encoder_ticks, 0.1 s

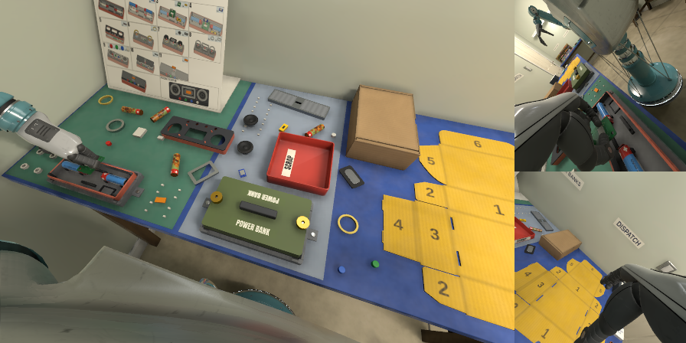R joints -7 75 76 125 95 -112 22, 314 -453 313, 0 0 -100, 100 0 0, 96, tips 15 -12 123, 21 106 124, 4 106 125. L joints 91 103 -99 97 129 -74 -110, 313 493 46, 12 0 -99, 0 100 0, 7, tips 18 -31 107, 18 -61 108, 6 -44 63. Torso joints 250. Base. Head 18 57. Camera 158 22 469, 52 17 -84, 31 -95 0
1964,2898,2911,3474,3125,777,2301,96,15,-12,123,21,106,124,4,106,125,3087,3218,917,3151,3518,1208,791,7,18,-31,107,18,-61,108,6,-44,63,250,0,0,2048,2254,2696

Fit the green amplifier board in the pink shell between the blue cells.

1963,2898,2910,3474,3124,778,2301,96,15,-12,123,21,106,124,4,106,125,3080,3239,896,3164,3520,1222,768,0,18,-37,103,19,-54,104,6,-44,63,250,0,0,2048,2253,2696
